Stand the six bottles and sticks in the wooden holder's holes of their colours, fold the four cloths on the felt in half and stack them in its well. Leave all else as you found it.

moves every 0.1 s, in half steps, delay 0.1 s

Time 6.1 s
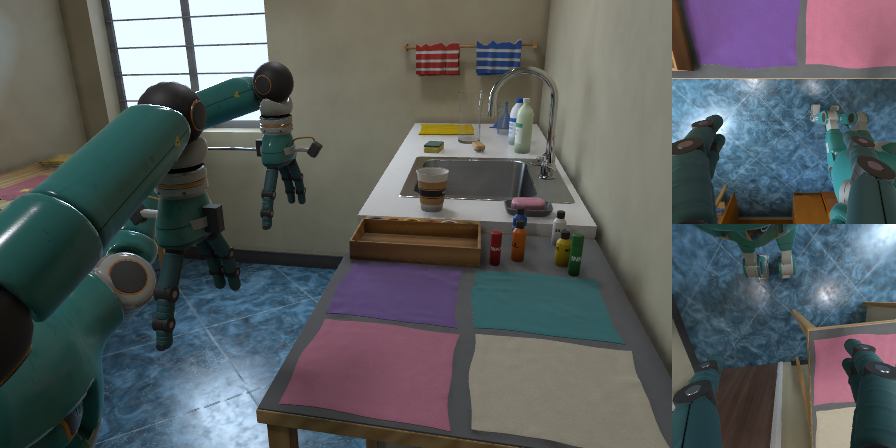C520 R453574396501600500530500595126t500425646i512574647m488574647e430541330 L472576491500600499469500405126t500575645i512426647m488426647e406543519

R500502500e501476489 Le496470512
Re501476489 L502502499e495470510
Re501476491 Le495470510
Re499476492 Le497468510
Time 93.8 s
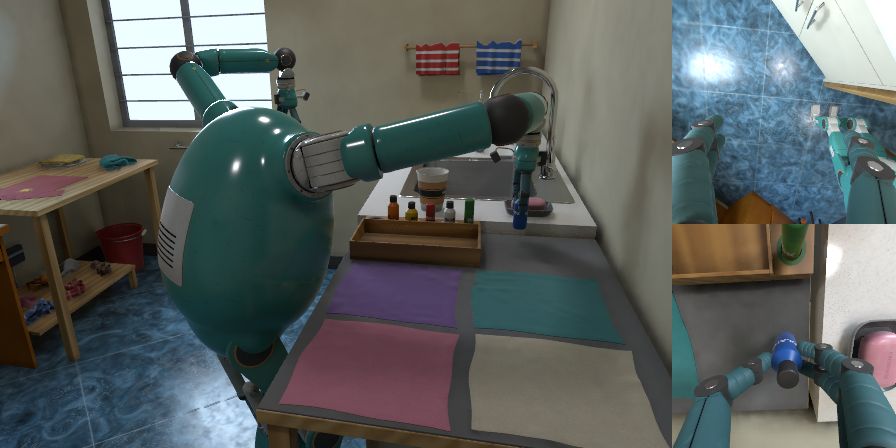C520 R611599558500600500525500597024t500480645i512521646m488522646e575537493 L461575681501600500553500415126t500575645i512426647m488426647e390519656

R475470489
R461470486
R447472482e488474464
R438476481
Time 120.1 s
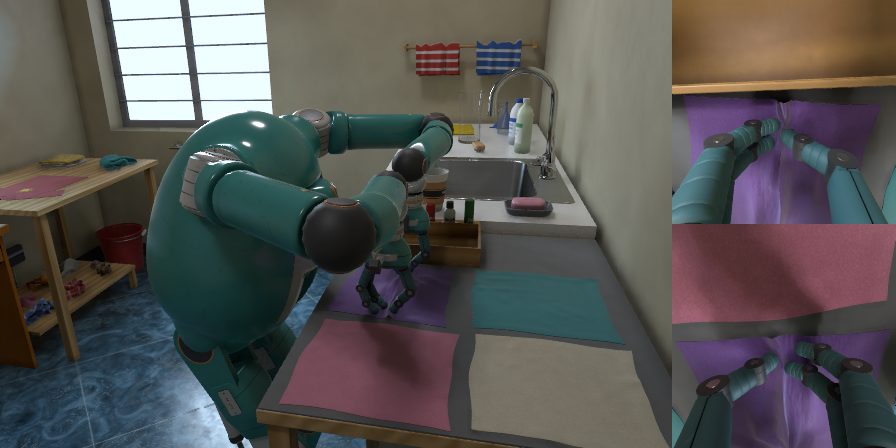C520 R520623476499600500406499534011t500485643i512519646m488507645e498557405 L536623520498600500594502466002t500505643i512488645m488484646e563560590

Ri500494499
Rt500502500i500494499m500498500 Lm500504499
Ri500494499 Lt500498499i500503499
Rt500502500m500498500 Lm500503499
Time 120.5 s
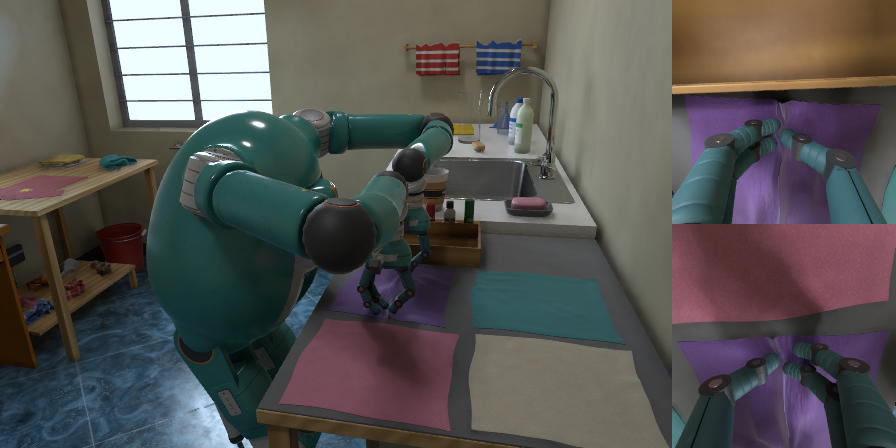C520 R520623476500600500406500534006t500487643i512516645m488505645e498557405 L536623520498600500594502466000t500504643i512488645m488487645e563560590

hold
Rt500502500i500496500m500498500 Lt500498500
Lm500502500
Rt500502499m500497499
Rt500502499i500496499
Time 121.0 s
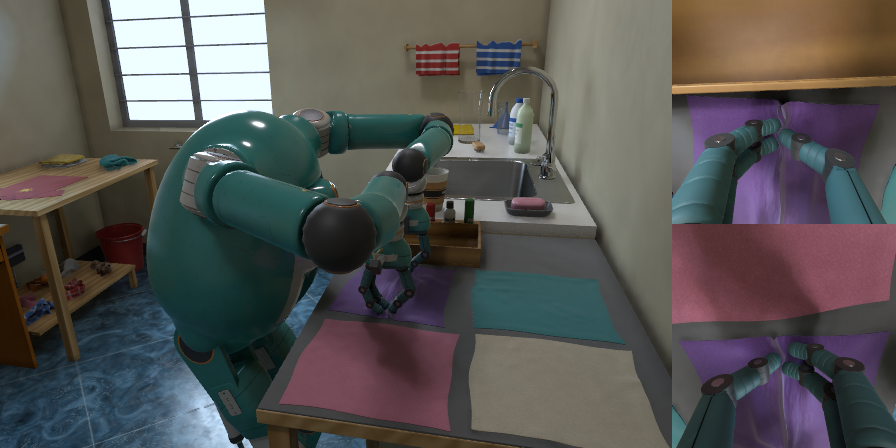C520 R520623476500600500406500534002t500489643i512512645m488504645e498557405 L536623520499600500594501466000t500503643i512489645m488487645e563560590

Rm500497499 Lt500498499i500503499m500503499
Rt500502500
hold
Rt500503499i500497499m500497499 Lt500497499i500505499m500504499
Rt500509496i500492497m500492496 Lt500491495i500509497m500508497
Rt500513494i500490496m500489495 Lt500488493i500512496m500511496
Ri500491497m500489495 Lt500487493m500511496
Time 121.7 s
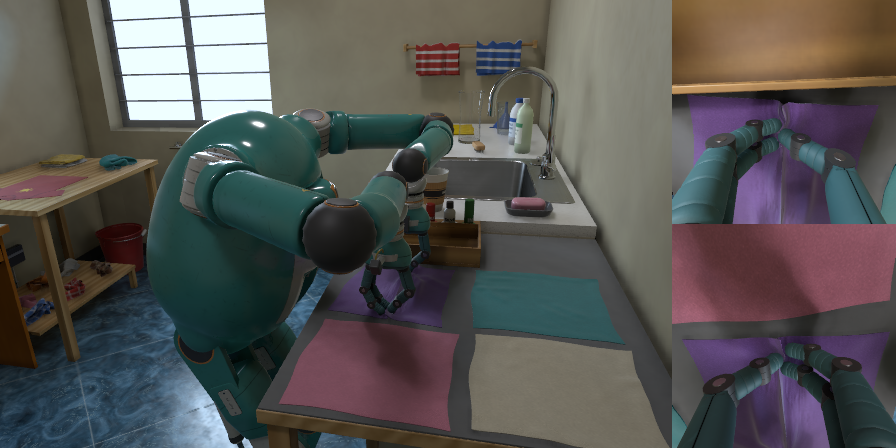C520 R520623476500600500406500534000t500492642i512506643m488503645e498557405 L536623520499600500594501466000t500502643i512490645m488489645e563560590

Rm500489495
Rt500511495m500488495
Li500511495
Rt500512494i500493497 Lm500511496
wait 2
Rm500488494
L500500500t500487493
R500496500 L500496500
R500492500 L500492500
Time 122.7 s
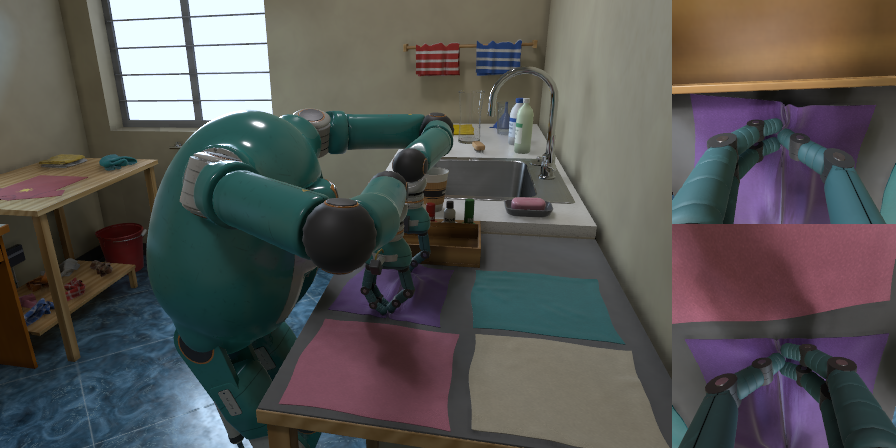C520 R520623476500600500406500534000t500492643i512505643m488502645e498557405 L536623520499600500594501466000t500502643i512490645m488490645e563560590

R500486500 L501486502i500512496
R500482500 L501482502i500512495
R500480500 L500480500
R500482500 L500482500
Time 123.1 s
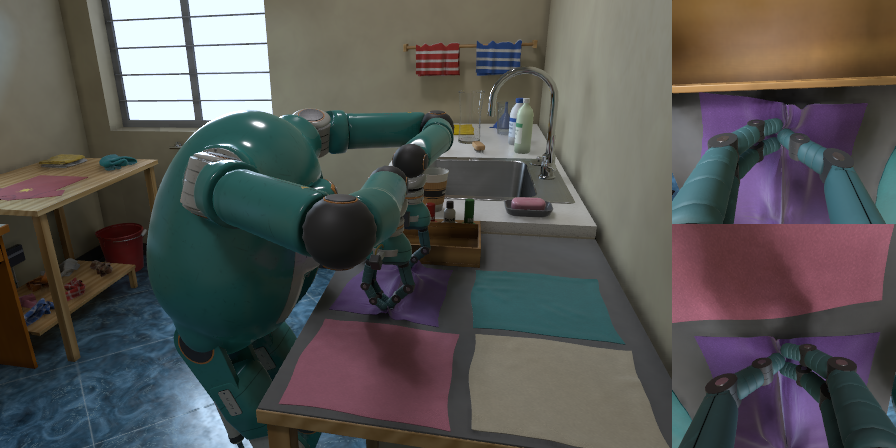C520 R520619476500600500406500534000t500492643i512505643m488502645e497555405 L536620520499600500594501466000t500502643i512491645m488490645e563558590

R501482497 L500482500
R501482497 L500482500
R500484500 L500486500
R500490500 L500490500
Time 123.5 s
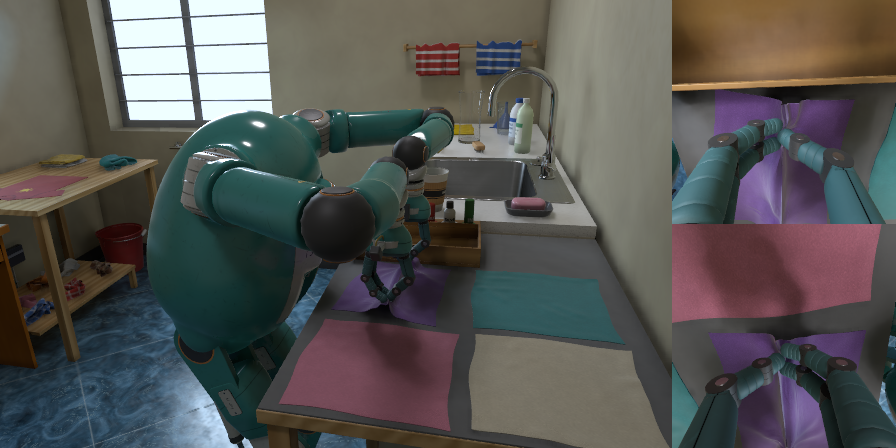C520 R520615476500600500406500534000t500492643i512505643m488502645e497553405 L536616520499600500594501466000t500502643i512491645m488490645e563556590

R500496500 L500494500
hold
hold
hold
R500492500 L500492500
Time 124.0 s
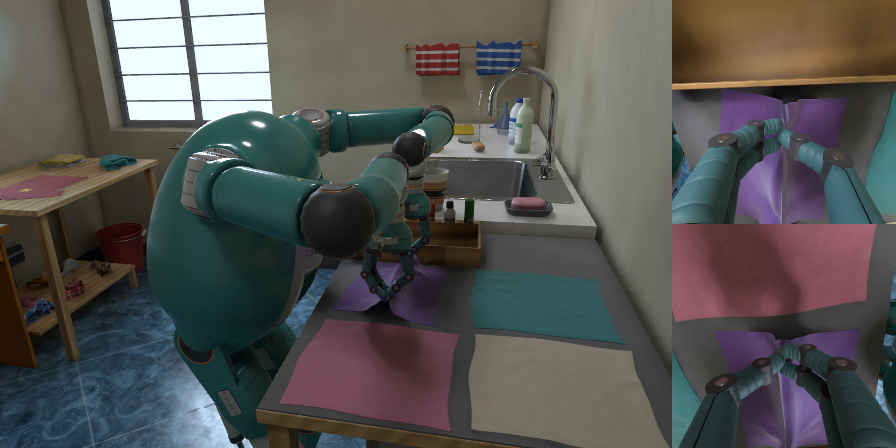C520 R520614476500600500406500534000t500492643i512505643m488502645e497552405 L536615520499600500594501466000t500502643i512491645m488490645e563555590

R500484500 L500484500
R500478500 L501480502
R500476500 L501478502
R500474500 L500474500
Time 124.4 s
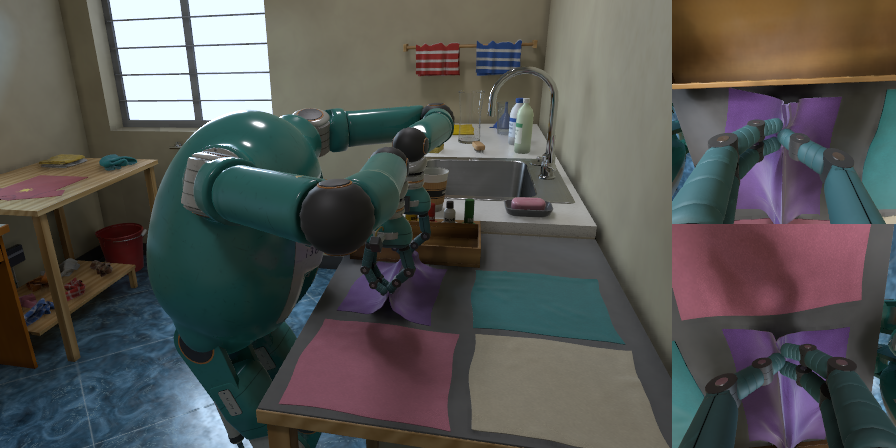C520 R520610476500600500406500534000t500492643i512505643m488502645e497550405 L536611520499600500594501466000t500502643i512491645m488490645e563553590

R499474498 L500472500
R499470498 L500470500
R500470500 L500470500
R500468500 L500468500
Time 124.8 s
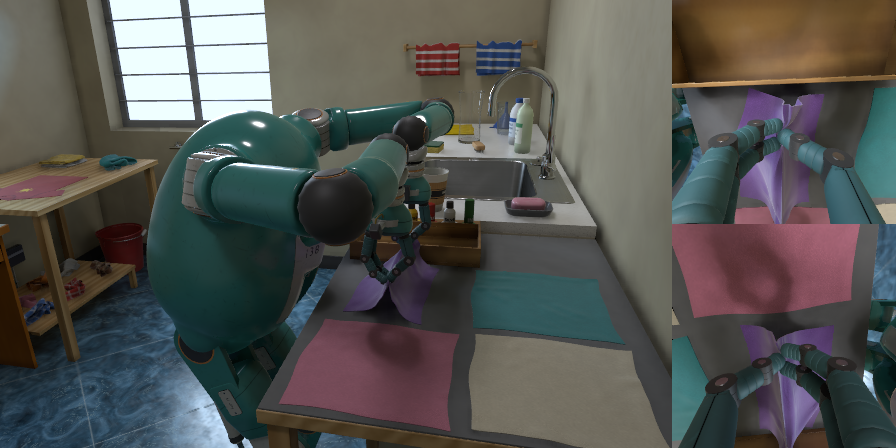C520 R520604476500600500406500534000t500493643i512505643m488502645e496546405 L536605520499600500594501466000t500502643i512491645m488490645e563549590

R500468500 L500468500
R500468500 L500468500
R502468499e497476503 L501468502
R502466499 L501466502
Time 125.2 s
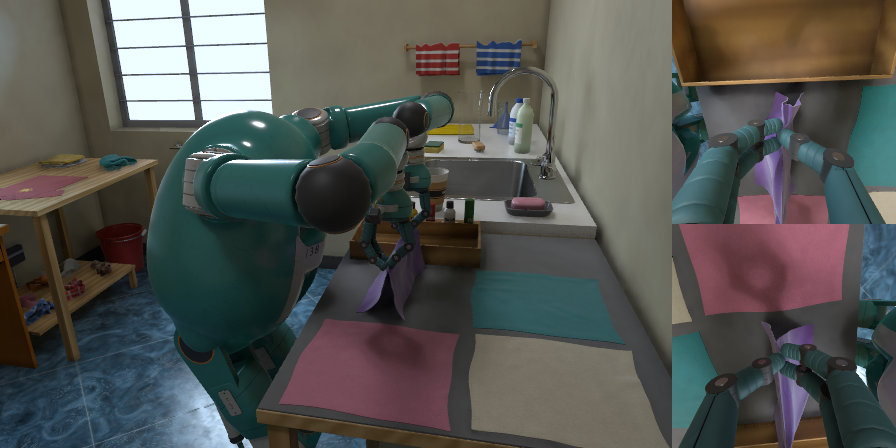C520 R520597476500600500406500534000t500493643i512505643m488502645e496542406 L536598520499600500594501466000t500502643i512491645m488490645e562545590

R498468501500502500500 L500466500499502498500
R497466503500506500500 L506466500499506498500
R496464506500512500500 L511466501502510499500
R493464511498518501500 L517464500501518502500
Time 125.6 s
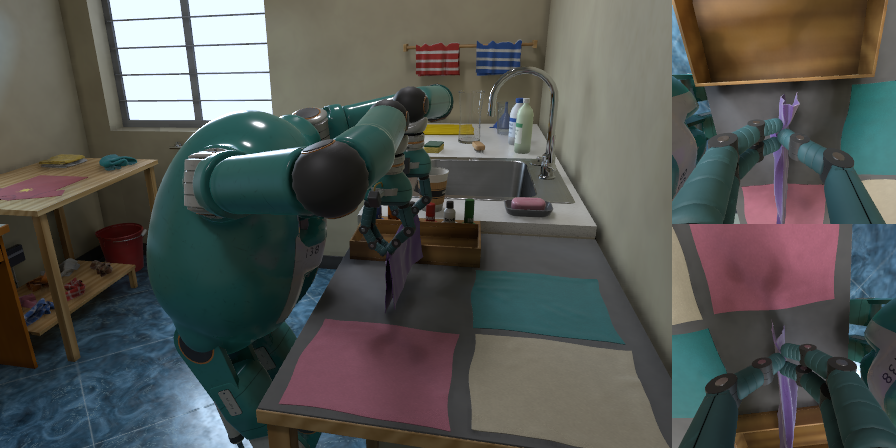C520 R520589477500600501407500537000t500493643i512505643m488502645e495537407 L537590520499600500593501463000t500502643i512491645m488490645e562541590

R491466516498524501500 L523466500500524500500
R488470521500528500500 L528470501500526500500e496484506
R488474525501530502500 L528474501500530500500
R488482527501528502500 L526480502500530500500
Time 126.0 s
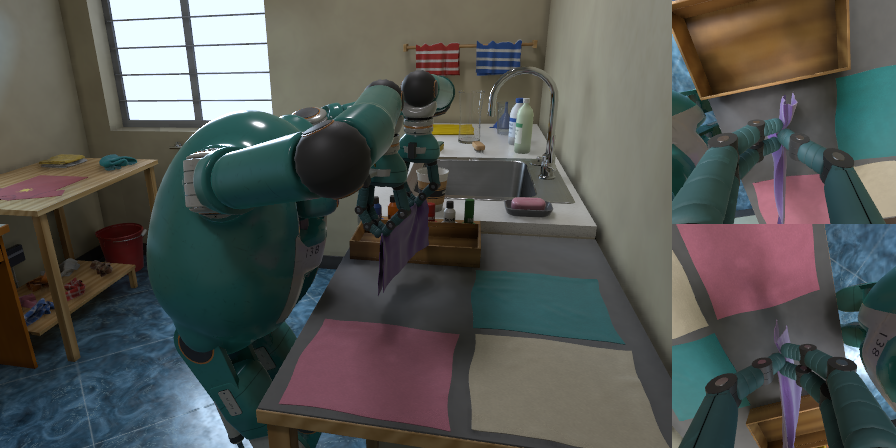C520 R518582481500600500416500554000t500493643i512505643m488501645e497532410 L542583520499600500585501447000t500502643i512491645m488490645e561538591

R490490527500526500500 L527488504500526500500e496490508
R491494530500526500500t500512494 L525496504502526499500e494482513
R493496534500526500500 L523498507502526499500e496490512
R494500538500526500500 L522498509500526500500
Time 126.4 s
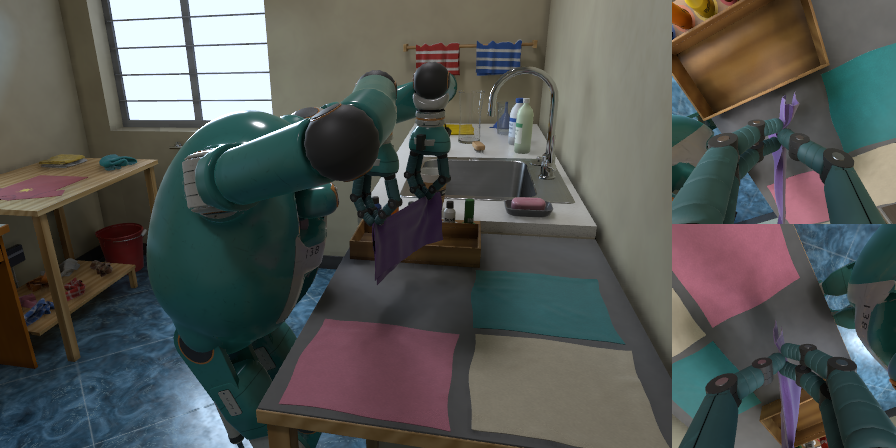C520 R516580487500600500428500570000t500493643i512505644m488501645e501528415 L548580521499600500571501430000t500502643i512491645m488490645e560536593

R495502542498526501500t500512494 L524500513500526500500
R497498547498528501500 L524498515499526498500
R498498549500528500500i500492497e524478545 L524498515500526500500
R500498551502526499500e521480543 L522498516500526500500
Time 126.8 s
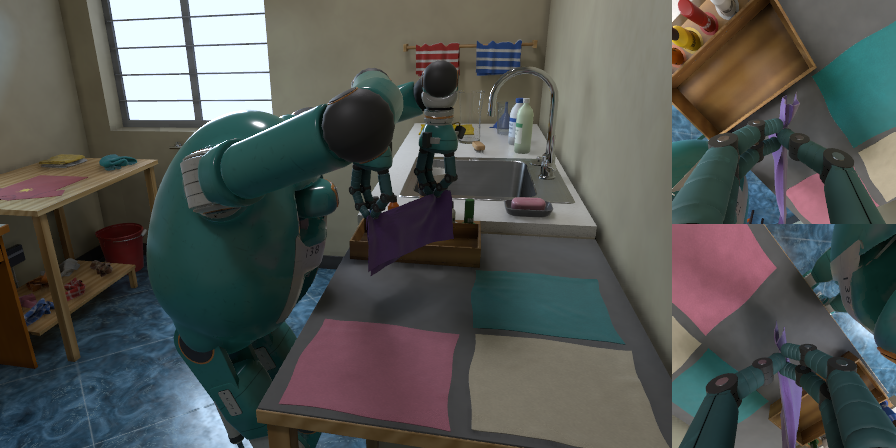C520 R515580497500600499444501583000t500493643i512505644m488501645e507524425 L553580524499600500556501417000t500502643i512491645m488490645e560538597

R501500552501526502500t500512494e523482549 L522498516500526500500
R502500556501526502500e523482554 L523500517500526500500e493492522
R505500558500526500500 L522500520500526500500m500511495e489484525
R504500556500524500500 L520498521500524500500e491490524
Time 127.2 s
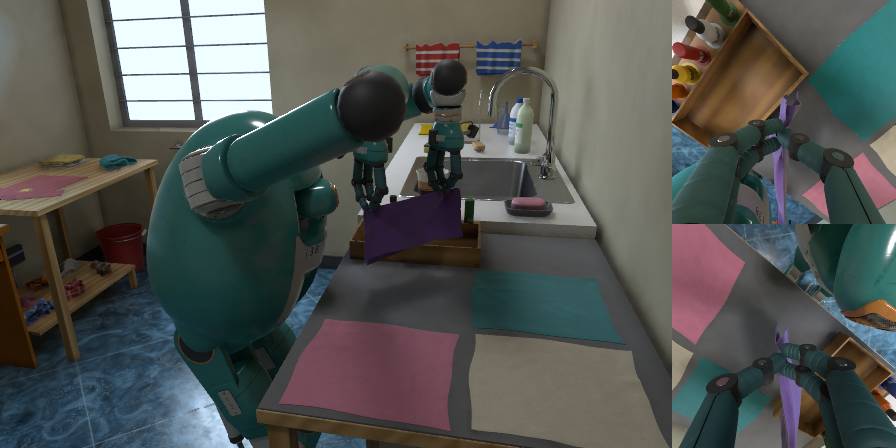C520 R515580509500600500462500592000t500493643i512505644m488501645e512520437 L558580528499600500538500408000t500502643i512491645m488490645e558537601

R506500555500524500500 L517500519500524500500
R508500554502522499500 L517500519500522500500
R507498552502520499500t500512494 L515498520499520498500
R507500551500520500500 L513500521500520500500
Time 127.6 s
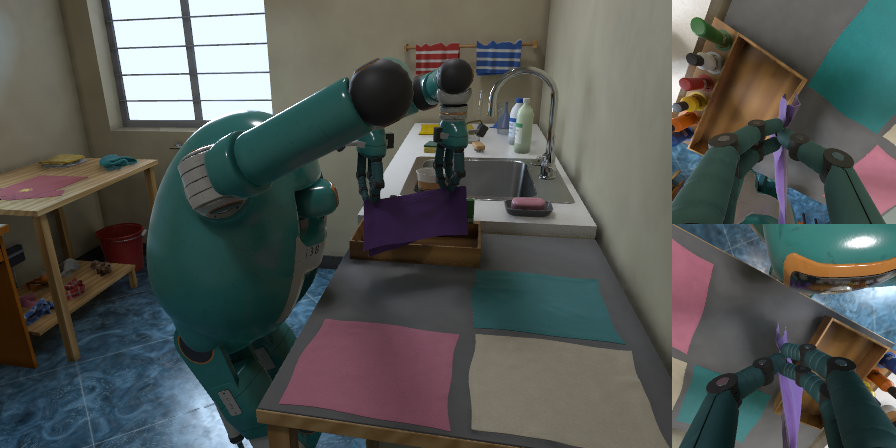C520 R517579521500600500478500598000t500493643i512505644m488501645e515518448 L562580532499600500522500402000t500501643i512491645m488490645e557537605

R509502550500520500500 L513500521500520500500
R509500550500518500500m500488495 L513500521500518500500
R508500548500516500500 L512502521500516500500
R508502548501516497500e501490546 L510502522500516500500
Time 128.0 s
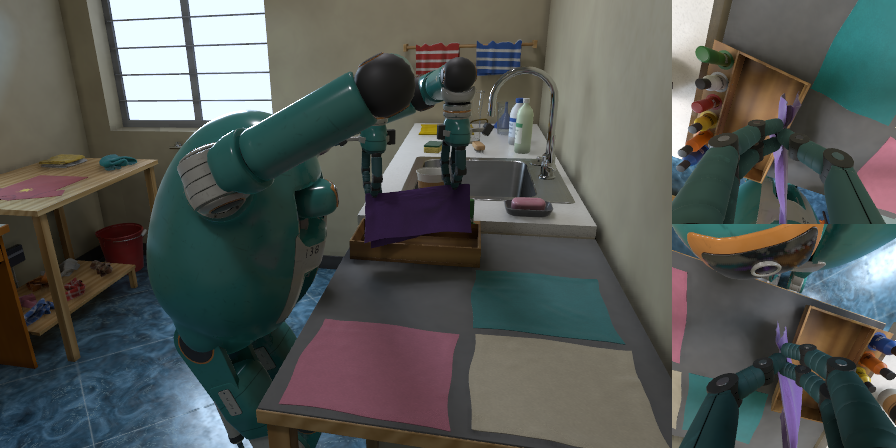C520 R519580532499600500492500600000t500493643i512505644m488501645e517517460 L564580537499600500507500400000t500501643i512491645m488490645e556538609

R510502547501516497500t500513494i500491496m500488494e498488543 L510500522500516500500
R509500545500516500500 L508500523502516499500
R509500544500514500500 L508502523502514499500
R508502542500514500500t500513493 L508502523500512500500
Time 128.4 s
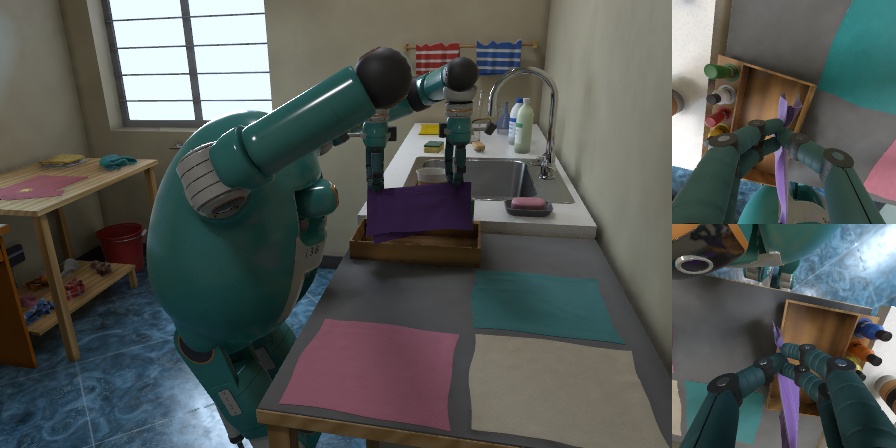C520 R521580543500600500505500600000t500494643i512505644m488500645e517515470 L566580542500600500495500400000t500501643i512491645m488490645e554539614

R508502542502512499500i500490496m500487494 L507500521500512500500
R507502540502512499500 L505500521500512500500
R509502537500510500500 L505502521500512500500
R508502535500510500500t500514493m500487493 L507502521500510500500
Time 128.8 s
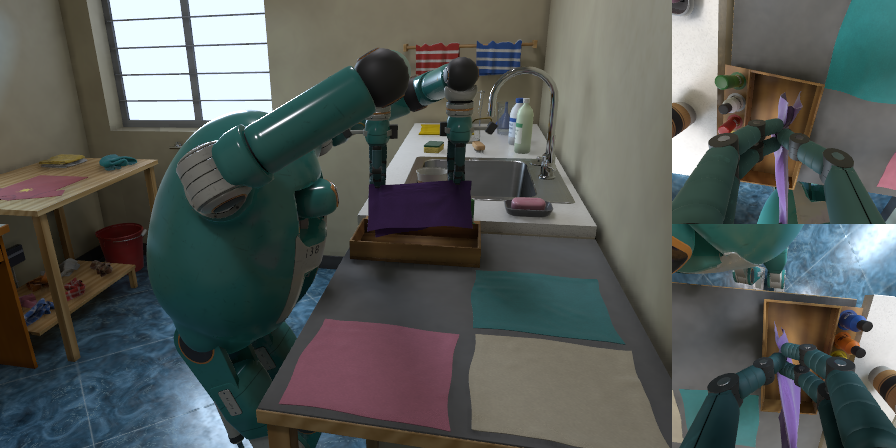C520 R523580552500600500514500599000t500493643i512505645m488500646e517516479 L568580547500600500486500401000t500501643i512491645m488490645e552540618

R508502535500510500500i500490495 L506502519500508500500
R507502532500508500500 L504502518500508500500
R506502530500508500500e492498532 L504500518500508500500
R505500528502506499500 L503500516500506500500
